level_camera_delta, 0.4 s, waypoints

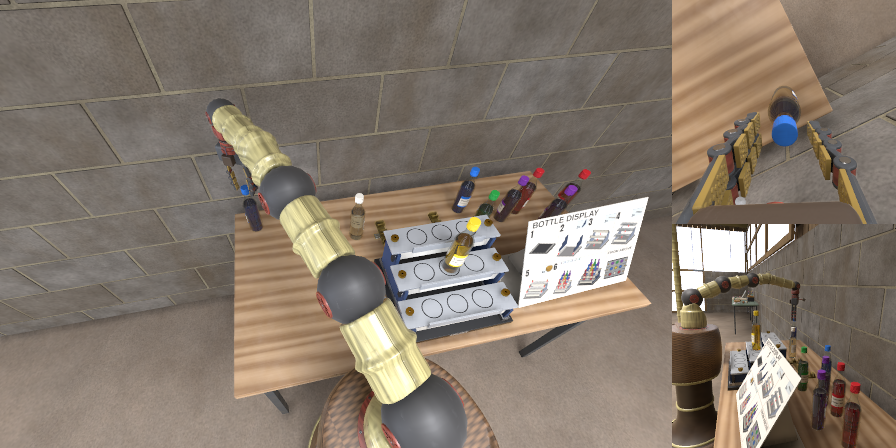R -317 743 774, 0 100 -1, -97 0 25, 54. Base. Camera 1713, 0 77 63, 100 0 0

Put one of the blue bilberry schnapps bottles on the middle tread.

R500509500500500500500 B500500500
